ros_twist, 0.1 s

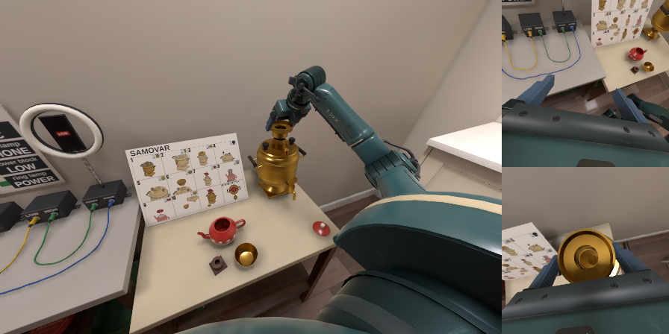R 550 -474 326, 57 -11 -82, -21 -98 -1, 95. L 389 352 316, 53 -48 -70, -67 -74 0, 110. Base. Camera 103 -48 570, 68 -44 -58, -55 -84 0

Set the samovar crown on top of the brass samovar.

right_twist: {linear: {x: -0.007, y: 0.003, z: -0.035}, angular: {x: 0.00, y: 0.00, z: 0.00}}
right_gripper: {position: 0.092}
left_twist: {linear: {x: 0.000, y: 0.000, z: 0.000}, angular: {x: 0.00, y: 0.00, z: 0.00}}
left_gripper: {position: 0.110}
cmd_vel: {linear: {x: 0.000, y: 0.000}, angular: {z: 0.00}}
